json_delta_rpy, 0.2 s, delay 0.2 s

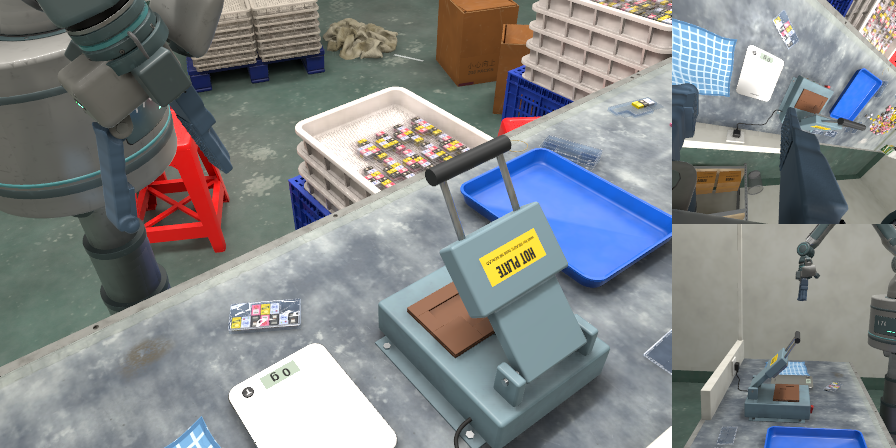R 429 -329 450, 24 22 -94, 57 75 32, 90. Camera 663 -768 762, -19 74 -64, 98 20 -6

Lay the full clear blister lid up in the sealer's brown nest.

{"arm": {"position": {"x": -5.5, "y": 9.8, "z": -20.7}, "rotation": {"roll": 1.5, "pitch": 0.3, "yaw": -8.1}}}
